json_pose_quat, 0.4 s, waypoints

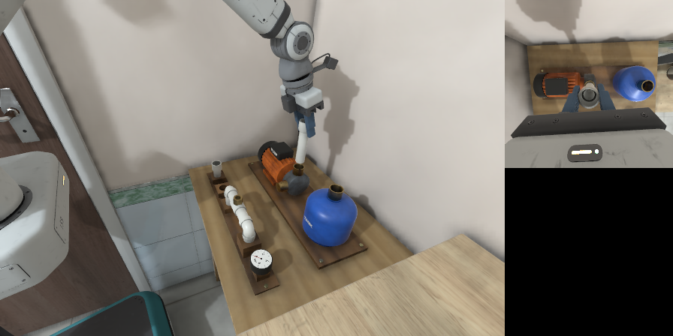R 743 -92 248, 32 -5 -94, -14 -99 0, 32. Base. Camera 312 -488 514, 45 69 -57, 84 -54 1
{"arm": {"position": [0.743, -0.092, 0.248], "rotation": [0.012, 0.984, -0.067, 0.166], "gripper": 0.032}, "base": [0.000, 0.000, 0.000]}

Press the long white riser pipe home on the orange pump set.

{"arm": {"position": [0.744, -0.091, 0.240], "gripper": 0.000}}
